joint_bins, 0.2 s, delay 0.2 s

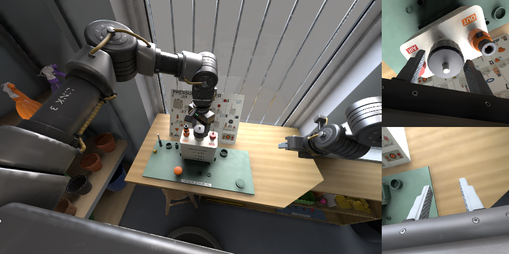R joints 113 51 -120 132 -64 -28 -15, 506 -321 233, 51 1 -86, 2 -100 0, 48. L joints 107 3 -112 86 -71 18 133, 544 47 226, 0 1 -100, 63 78 1, 68. Torso joints 790. Base. Camera 129 14 686, 67 12 -73, 18 -98 0

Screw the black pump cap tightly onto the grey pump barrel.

128 128 128 128 128 128 128 111 128 128 128 128 128 128 128 49 128 128 128 128
